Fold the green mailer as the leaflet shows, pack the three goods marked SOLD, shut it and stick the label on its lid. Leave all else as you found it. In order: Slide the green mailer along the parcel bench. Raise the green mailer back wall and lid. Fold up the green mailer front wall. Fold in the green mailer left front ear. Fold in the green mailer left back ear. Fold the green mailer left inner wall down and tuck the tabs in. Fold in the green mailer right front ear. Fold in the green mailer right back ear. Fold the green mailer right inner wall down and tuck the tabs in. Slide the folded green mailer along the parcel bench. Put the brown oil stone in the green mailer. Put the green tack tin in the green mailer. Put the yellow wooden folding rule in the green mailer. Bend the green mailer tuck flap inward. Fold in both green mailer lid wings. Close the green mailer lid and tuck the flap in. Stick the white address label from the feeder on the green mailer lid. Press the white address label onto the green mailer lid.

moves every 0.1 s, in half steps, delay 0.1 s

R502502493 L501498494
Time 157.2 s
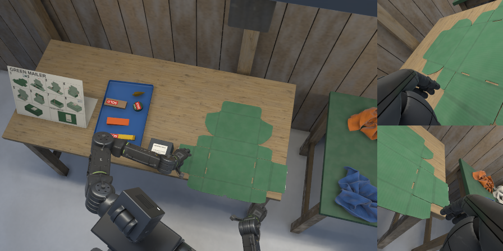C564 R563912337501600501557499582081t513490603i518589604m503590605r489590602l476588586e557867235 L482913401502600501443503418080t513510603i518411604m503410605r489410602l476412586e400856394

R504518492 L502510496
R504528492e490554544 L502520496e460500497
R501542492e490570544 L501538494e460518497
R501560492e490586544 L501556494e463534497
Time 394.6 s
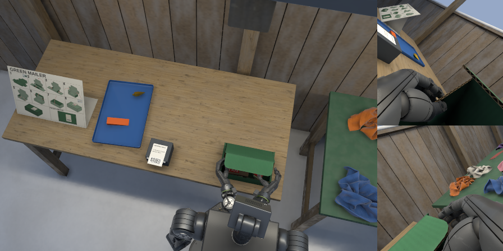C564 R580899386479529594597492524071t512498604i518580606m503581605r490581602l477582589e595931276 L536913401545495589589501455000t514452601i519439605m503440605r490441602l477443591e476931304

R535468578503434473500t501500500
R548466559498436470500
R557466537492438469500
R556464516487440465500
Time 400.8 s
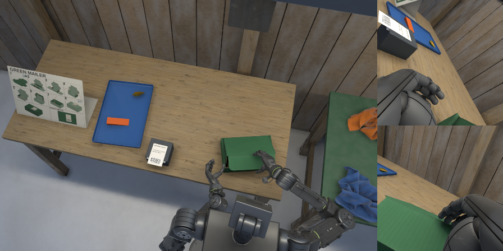C564 R569903396453587517492477597071t513498604i518581606m503581606r489581603l476582589e650891316 L523911398552509585584474452044t513490604i517433605m503432605r489432603l477430592e467928294

L475510506522560533500e387460573
Rr500501499 L482518509536560543500
L484522509544558547500
L490524507550556548500
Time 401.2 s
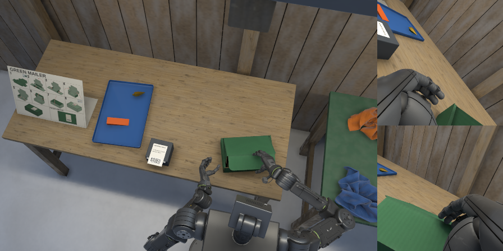C564 R569903396453587517492477597071t513498604i518581606m503581606r489581602l476582589e650891316 L519911399574515565567485427044t513489604i517433605m503432605r489432603l477430592e449921295

L492524506552556547500
L496522505552556547500
L496522505552556547500
Rr500501500 L496520508553556548500
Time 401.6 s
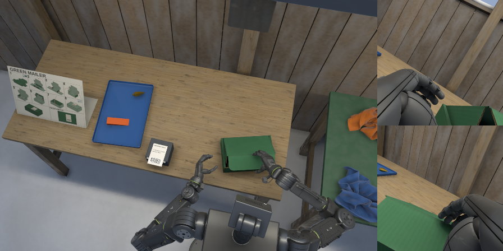C564 R569903396453587517492477597071t513498604i518581606m503581606r489581602l476582589e650891316 L518914401587522545540524411044t513489604i517433605m503432605r489432603l477430592e438914298

L496518508553556548500
Rr500502500 L497516510553554548500
L497516510550554548500e512504618
Rr500502501 L496518508550554548500e517500624
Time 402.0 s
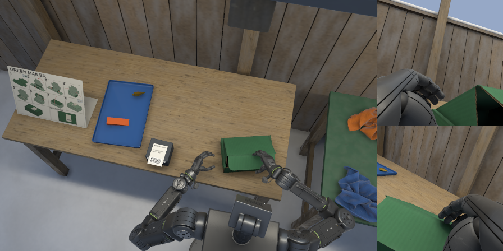C564 R569903396453587517492477597071t513498604i518581606m503581606r489581602l476582589e650891316 L518916403589536526502556417044t513489604i517433605m503432605r489432603l477430592e436913303

L496518508551554549500e518496629
L496516508553554548500
L496516508553554548500
L496514508553554548500
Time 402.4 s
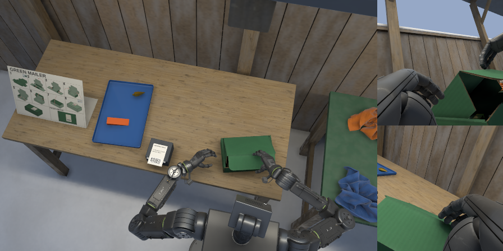C564 R569903396453587517492477597071t513498604i518581606m503581606r490581603l476582589e650891316 L518919405583555513461572442044t513489604i517433605m503432605r489432603l477430592e435911315

L498510507553554548500
Rr500503499 L501508504553554548500
L511512502542542536500
Rr499504499 L526514498527526523500
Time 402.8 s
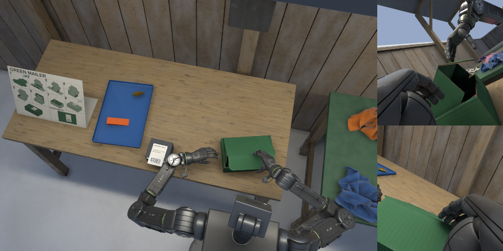C564 R569903396454587517492477597071t513498604i518581606m503581606r490580603l476582589e650891316 L518921407568573508429568480044t513489604i517433605m503432605r489432603l477430592e433906328

L535514494
L536512491
L527506490
Rr499504500
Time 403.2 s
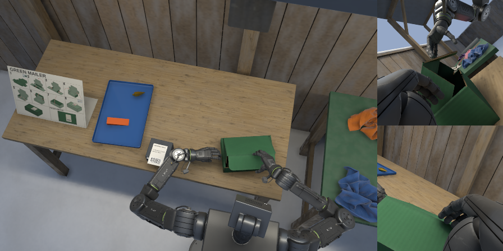C564 R569903396453587517492477597071t513498604i518581606m503581606r490581602l476582589e650891316 L521925408561579509421561495044t513489604i517433605m503432605r489432603l477430592e436905334

L509496488
hold
Rr498504500
hold
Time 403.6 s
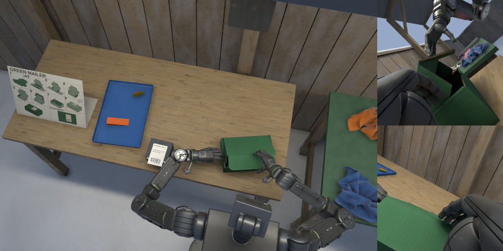C564 R569903396453587517492477597071t513498604i518581606m503581606r490581602l476582589e650891316 L523926408561579509421561495044t513489604i517433605m503432605r489432603l477430592e437906335

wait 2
Rr499503500 L504492492
L504490492
Rr499502499
hold
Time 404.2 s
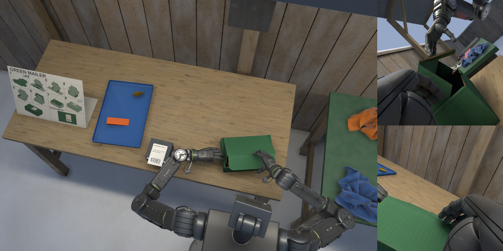C564 R569903396453587517492477597071t513498604i518581606m503581606r490582602l476582589e650891316 L523925408561579509421561495044t513489604i517433605m503432605r489432603l477430592e437906335

hold
R492500489r499502500
hold
L506494488
L513496491
Rr499501500 L520500490
L520504490
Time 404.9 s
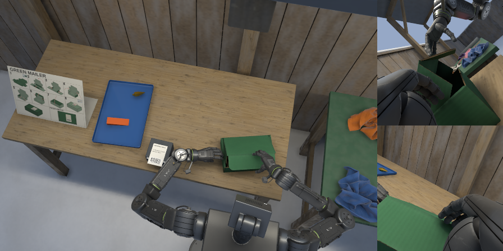C564 R569903396453587517492477597071t513498604i518581606m503581606r489582602l476582589e650891316 L524926408561579509421561495044t513489604i517433605m503432605r489432603l477430592e437906335

L517508490
L512510489
R490500490499494498500r499501501 L509508488
R489498495498486497500 L506506488
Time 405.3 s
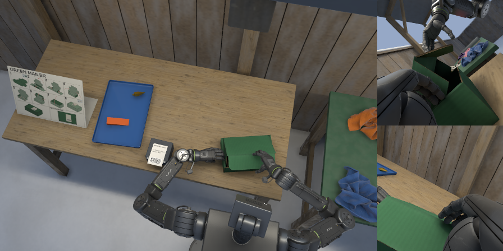C564 R569903396453587517492477597071t513498604i518581606m503581606r489582602l476582589e650891316 L526928409561579509421561495044t513489604i517433605m503432605r489432603l477430592e439907336

R486498501497476492500r499500501 L506504488
R483500507495468489500r500501500
R480500510493462488500 Lm501503500
R477500512492458486500r501506499
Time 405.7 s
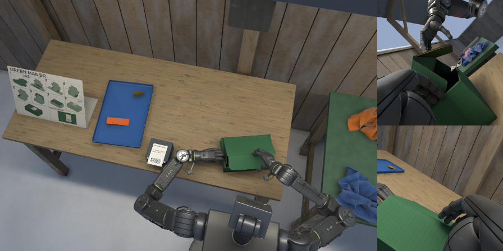C564 R569902398456589510481479596071t513498604i518581606m503581606r488576603l476582589e650889319 L526929409561578509422562495046t513489604i517431605m503430605r489432603l477430592e439908336

R475502511492456486500r501509499 Lm501504501
R474502509492456486500r501510499 Li501503501m501505501
R474504505493458488500r500512499
R471504501495460489500r500513499 L506500488503502500500m501507500
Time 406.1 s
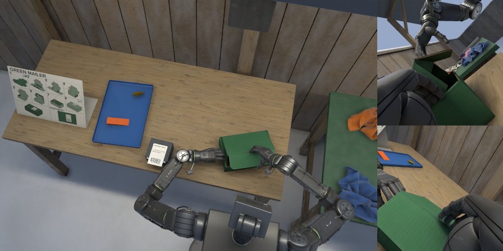C564 R568903402463593498461487591071t513498604i518581606m503581606r490575602l476582589e648884325 L526929409562578509422562495046t513489604i518431606m503429606r489432603l477430592e440908336

R473504497496466491500r499514499 Li501504500
R473500490498474494500r499516498 Lm501508499
Rr498517498 Li500505499m501509499
R476496481
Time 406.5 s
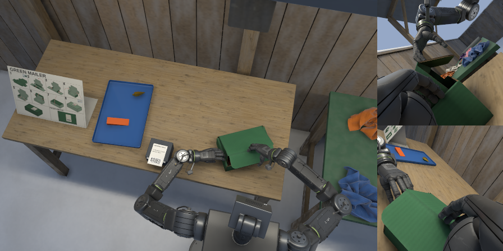C564 R567905404468594490449492585071t513498604i518581606m503581606r490578602l476582589e646882331 L526929409562578510422562495046t513489604i518431606m503429606r489432603l477430592e440908335

Rr498514498 Lm501509499
Rr499512497 Lm501510499
hold
Rr499509497 Li500505500
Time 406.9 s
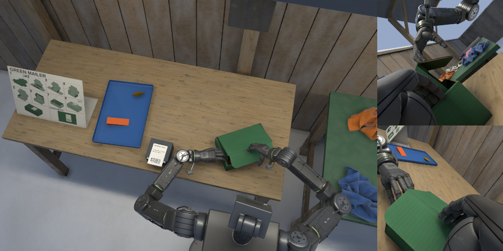C564 R567905404469594490448492585071t513498604i518581606m503581606r489585602l476582589e645882331 L526929409562578510422563495045t513489604i518432605m503430605r489432603l477430592e440908335

Rr499508498 Lm501511499
R479492478r499507499 L503496488
R481488477r499506499 L501488487i500505499
Rr500505499 L494474485m501512498
L484456485503500500500i500501500
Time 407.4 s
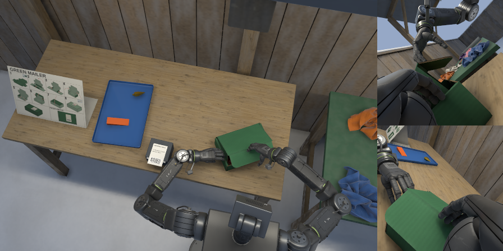C564 R567905404469594489448492585071t513498604i518581606m503581606r489586602l476582589e645882331 L526929409562578509422562495042t513489604i518436605m503432606r489432603l477430592e439908335

Rr499503499 L477434489503494500500i500497501m501506499e517488540
R479490475r499501500 L476414495504490499500i500496501m500494501
L487406502503488498500m499492501
Rr499499500 L497404510503488498500m499493501
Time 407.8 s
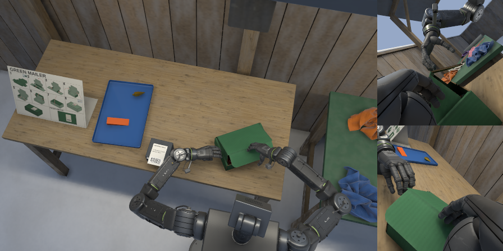C564 R567905404469594489448492585071t513498604i518581606m503581606r489586601l476582589e646882331 L522919409560579512421561491040t513489604i518433606m504438605r489432603l477430592e435904335

L516416515503490498500
Rr500498500 L533434521503490498500m500498500
Rr500498501 L550462520505490496500
Rr500498501 L559486519506492498500
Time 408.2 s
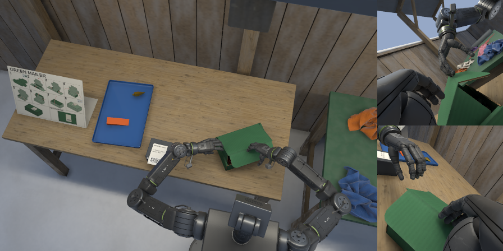C564 R567905404469594489447492585071t513498604i518581606m503581606r489584601l476582589e646882331 L524908414559579516422561485043t513489604i518433606m503433605r489432603l477430592e433899339

Rr500498501 L554506510506494498500
Rr500498500 L542516499
Rr500498500 L527516490
L515510484
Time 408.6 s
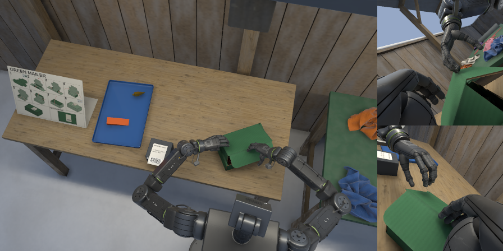C564 R567905405469594489447493585071t513498604i518581606m503581606r490583602l476582589e646882331 L531910419559579519423562482043t513489604i518433606m503432605r489432603l477430592e438901344

R479484475r499498501 L510502480
R479476475
R478464477r500498500
R476458478
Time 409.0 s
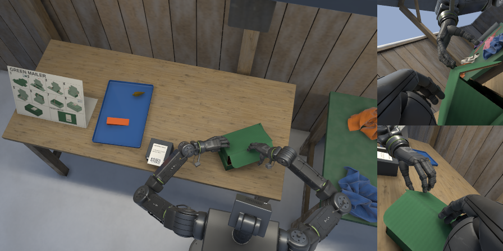C564 R567903405469594489447493585071t513498604i518581606m503581606r489581603l476582589e645881331 L531913419559579519423562482043t513489604i518433606m503432605r489432603l477430592e439902343

R471458484506486501500
R464462492508476501500r500501500
R457474502510466503500
R450490507511458505500
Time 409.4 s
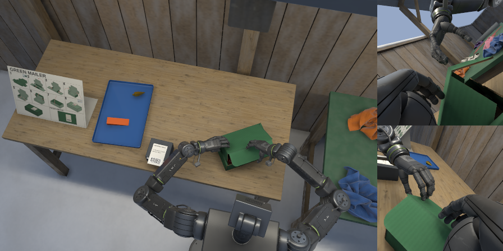C564 R565898406469594488444492582071t513498604i518581606m503581606r489581602l476582589e644880334 L531913419559579519423562482043t513489604i518433606m503432605r489432603l477430592e439902343

R449504508514458505500
R448512503514458505500
R455508493512466503500 L510484480
hold
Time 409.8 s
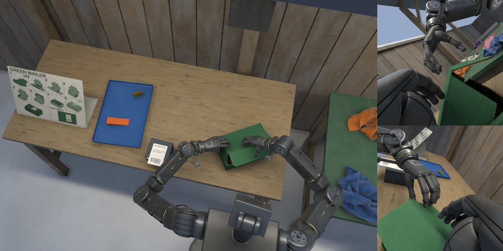C564 R561901412469594486430487570071t513498604i518581606m503581606r489581602l476582589e638881339 L531913419559579519423562482044t513489604i518432606m503432605r489432603l477430592e439902343

R470490472
hold
hold
hold
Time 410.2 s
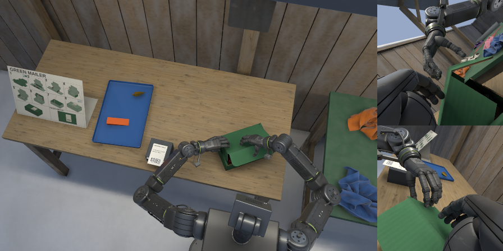C564 R560903414469594486428487568071t513498604i518581606m503581606r489581602l476582589e636882341 L531913419559579519423562482044t513489604i518432606m503432605r489432603l477430592e439902343

R473488463
R473496463
R474502462
R474500465508486501500
R474494465 L506482481
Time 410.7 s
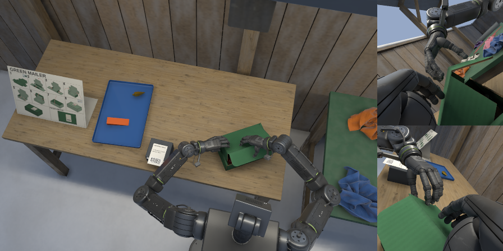C564 R560905413469594486428487568071t513498604i518581606m503581606r489581602l476582589e636883340 L531913419559579519423562482044t513489604i518432606m503432605r489432603l477430592e439902343

R472488466 L501476482
L495468479
R471482464 L484462472504500499500
L467468462503496498500
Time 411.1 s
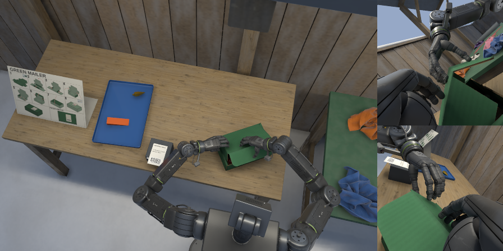C564 R561906413469594486427486567071t513498604i518581606m503581606r489581602l476582589e636884339 L530911419559579519423562482044t513489604i518432606m503432605r489432603l477430592e438901343

L452484451503492498500
L451514444503490498500
L461544444502488499500
Rm500499499 L484568452502488499500
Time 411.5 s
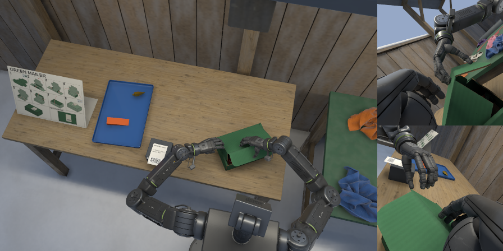C564 R561906413469594486428486567071t513498604i518581605m503581606r489581602l476582589e636884339 L523910415558579522424562478044t513489604i518432606m503432605r489432603l477430592e431898337

L504580462501488502500e549558499
L520576473e563564515
L525566484e569562529
Rm500500501 L521550492e567552537
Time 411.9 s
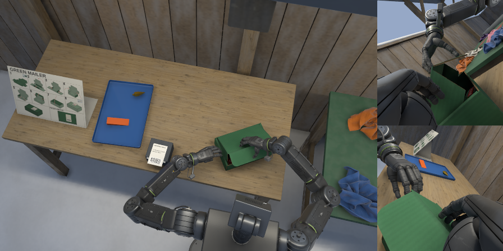C564 R561906413469594486427486567071t513498604i517581605m503581605r489581602l476582589e636884339 L523921409556579525426562474044t513489604i518432606m503432605r489432603l477430592e430901329

L514538495e564544540
L508528497e558536539
L502522496e554532540
L499520496e551530539
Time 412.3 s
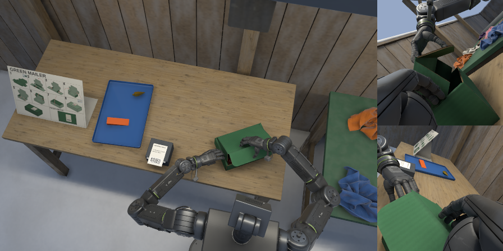C564 R561906413469594486427486567071t513498604i518581605m503581605r489581602l476582589e636884339 L526928409556579526426561474044t513489604i518432606m503432605r489432603l477430592e434906328

L496520495e550528538
Ri500499499 L499518496500500500500e548526539
Lm500505501
Li500506500m500507501
